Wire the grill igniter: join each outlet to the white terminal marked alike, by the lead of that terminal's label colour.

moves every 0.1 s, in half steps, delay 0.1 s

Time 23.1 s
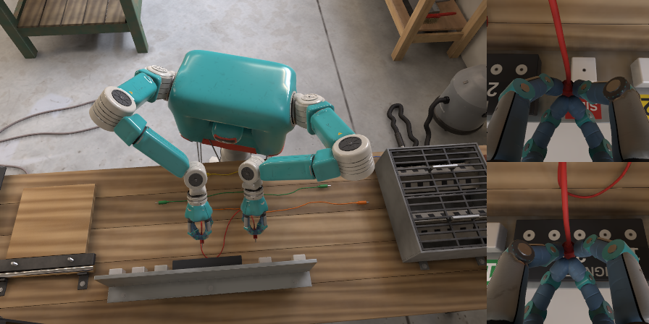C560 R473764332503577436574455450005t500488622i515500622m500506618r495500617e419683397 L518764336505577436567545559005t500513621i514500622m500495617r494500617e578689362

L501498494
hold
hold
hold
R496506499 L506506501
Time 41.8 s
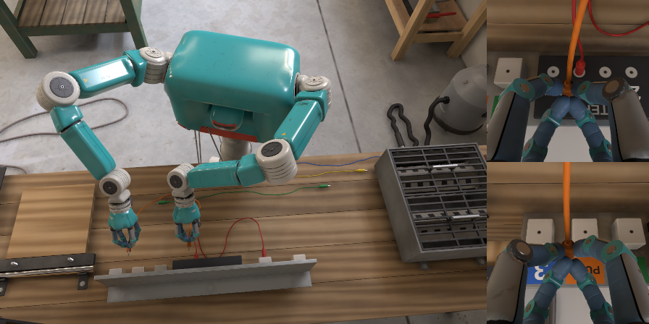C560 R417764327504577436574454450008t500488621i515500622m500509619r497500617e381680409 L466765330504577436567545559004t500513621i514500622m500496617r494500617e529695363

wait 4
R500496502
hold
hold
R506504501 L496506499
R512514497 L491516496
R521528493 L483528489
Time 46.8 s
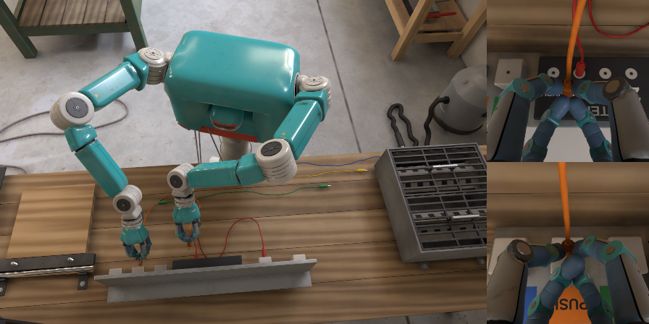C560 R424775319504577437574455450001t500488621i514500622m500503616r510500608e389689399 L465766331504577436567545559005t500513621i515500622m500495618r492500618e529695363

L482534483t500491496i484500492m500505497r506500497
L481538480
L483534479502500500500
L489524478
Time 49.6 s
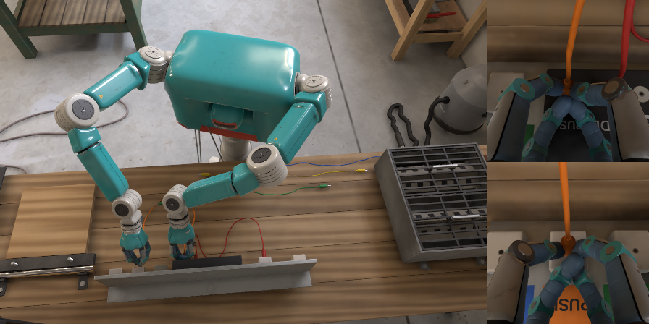C560 R424774315504577437574455450005t500487622i514500623m500505619r508500611e393689397 L461776318504578437567544559000t500511620i514500621m500497616r494500616e524707364

Rt500501499i494500497m500505501r485500509 L504500472
R501502487t500503498i492500496m500502500r487500508 L506500472
Rt500508497i485500493m500495498r493500506
Rt500514493i477500487m500487492r500500501
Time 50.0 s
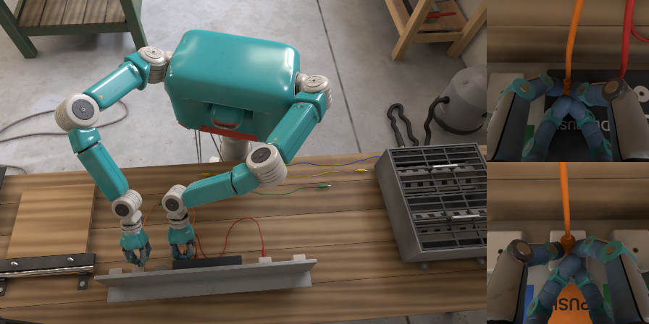C560 R424774315504577437574455450006t500487621i514500622m500507619r506500612e393689397 L461776318504578438567544559000t500511620i514500621m500497616r494500616e524707364

R499502488t500521487i468500477m500478483r509500493
R499502488t500520487i468500477m500479484r508500494
Rt500517489i471500481m500486489r501500500
Rt500514492i476500486m500497497r491500509 L507500474
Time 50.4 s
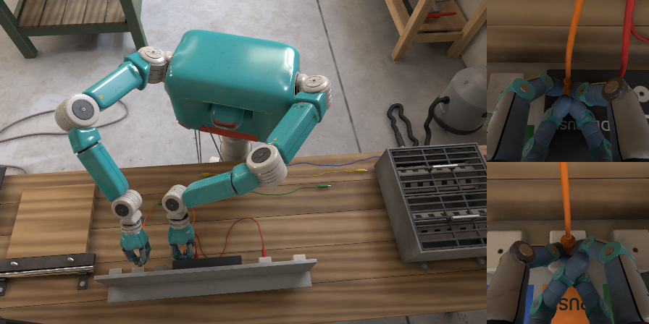C560 R424774315504577437574455450000t500488622i514500623m500498614r515500604e393689397 L461776318504578438567544559000t500511620i514500621m500497616r494500616e524707364

Rt500511494i480500489m500501500r487500512 L509500477
Rt500509495i482500490m500502501r486500512
Rt500508496i484500492m500502501r486500512 L511502475
Rt500507497i485500493m500501500r487500510 L510502473
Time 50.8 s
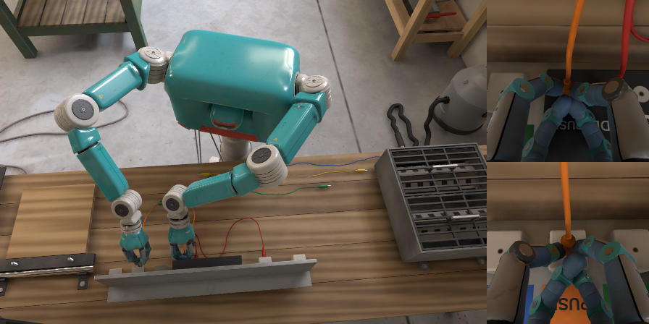C560 R424774315504577437574455450001t500488622i514500623m500503618r511500609e393689397 L461776318503578437567544559000t500511620i514500621m500497616r494500616e524706364

L512500471
Ri486500493
Rt500506497i487500494m500499499r490500507 L512500469
Rt500505498i488500495m500500499r489500508 L509500467
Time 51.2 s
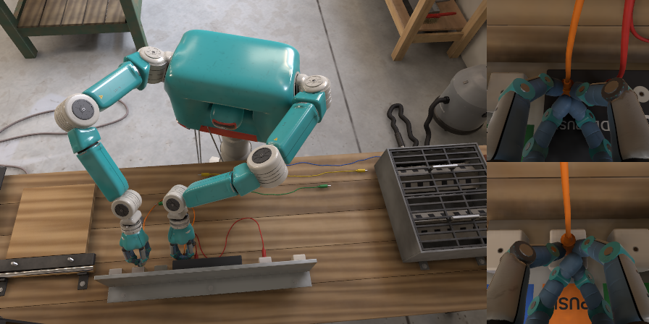C560 R424774315504577437574455450004t500488622i514500623m500505619r508500611e393689397 L461776318503578438567544559000t500511620i514500621m500497616r494500616e524706364

Rt500504498i490500495m500501500r488500508
Ri491500496m500502501r487500509 L509502467
Rt500503499m500503501
Ri492500497r486500509 L511504467
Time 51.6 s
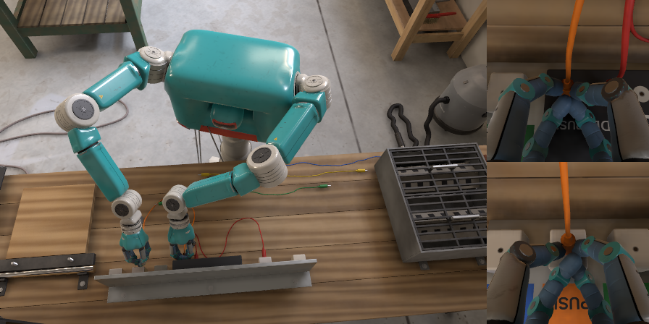C560 R424774315504577437574455450004t500488622i514500623m500506619r507500612e393689397 L461776318503578438567544559000t500511620i514500621m500497616r494500616e524707364

hold
Rt500502499i493500497m500504502
Ri494500497r485500509
Rt500501500i495500498m500505503r485500510
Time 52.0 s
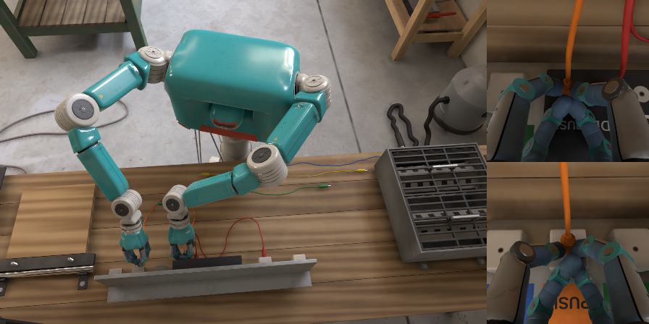C560 R424774315504577437574455450005t500488622i514500624m500506619r507500612e393689397 L461776318503578438567544559000t500511620i514500621m500497616r494500616e524707364

R500502492i496500498m500506503r484500510 Lt500472475i459500456m500529469r531500469
R500500498t500498500i499500499m500508503r480500511 Lt500483489i471500479m500516488r518500488
R502500498t500493500i504500499m500512503r475500510 Lt500502500i496500497m500492504r495500503
R501500496t500492501i506500500m500512503r476500509 L511504467t500509503i506500502m500483507r486500507
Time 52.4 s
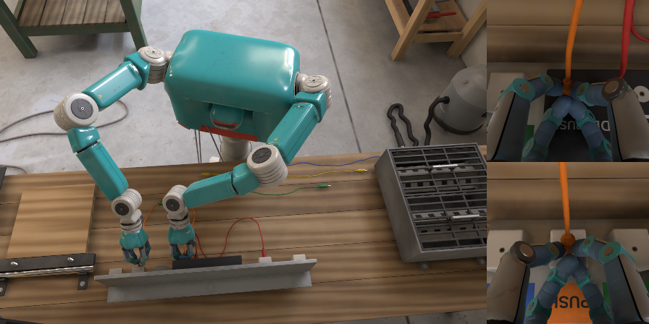C560 R424774316504577436574455450009t500487622i514500623m500510621r500500616e392689397 L461776318503578438567544559001t500511620i514500621m500497616r494500617e524707364

Rt500492501i507500500m500512503 Lt500511504i507500502
Rm500514504r489500503 Lt500511504i507500502m500485505r484500506
Rt500499500i502500500m500514504r489500504 Li505500502m500483506r482500506
Rm500514505r488500504 Lt500501500i501500500m500481506r480500506
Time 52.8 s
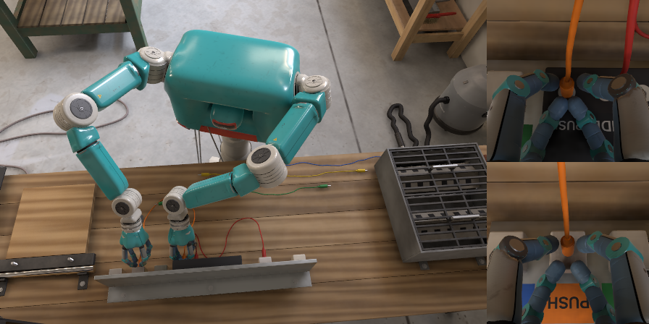C560 R424774316504577437574455450021t500479623i521500623m500514620r487500620e392689397 L461776317504577436567545559017t500522624i521500623m500491619r492500619e524707364

R500496492t500498500i502500500m500519505r484500504 L509498475t500501499i502500500m500476506r475500506
R501492494m500520505r482500504 L509494477m500474506r473500506
R500482500m500521504r482500504 L509484484t500501500m500473506r471500506
R499474506m500519504r484500504 L508470492m500475505r472500505
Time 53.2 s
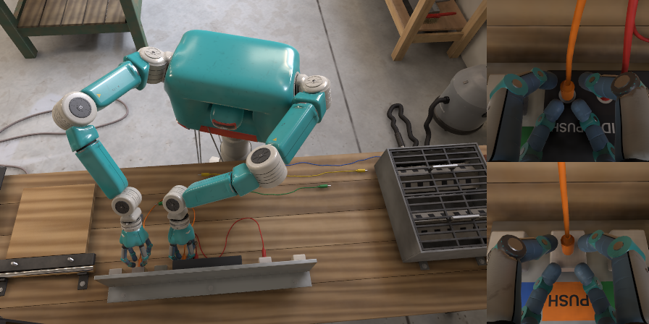C560 R424773317504577437574455450031t500477623i522500623m500522622r479500622e391688398 L461777318504577437568545558026t500523623i523500623m500483621r484500621e524707364

R501468522m500504501r497500501 L506456501m500477504r474500504
R498454535m500492499r506500499 L503446516m500479504
R498454535m500489498r509500498 L503448522
R498466527m500491498 L501462522m500491501r489500501
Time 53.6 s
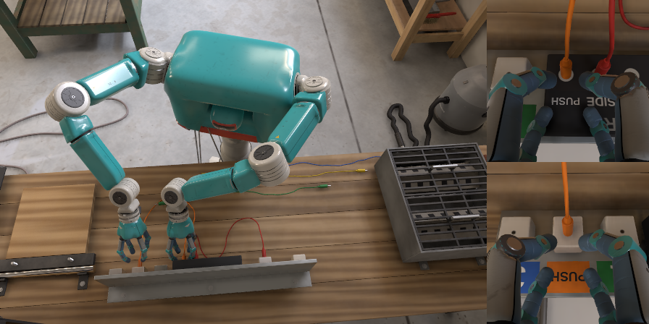C560 R424765322504577436574455450040t500477623i523500623m500530625r472500624e388682402 L461768321504577436567545559045t500524623i523500623m500465625r464500625e525701364

R500478518 L500476516m500504500r503500501
L500488510m500514498r515500499
Lm500516498r518500498
Lm500512498
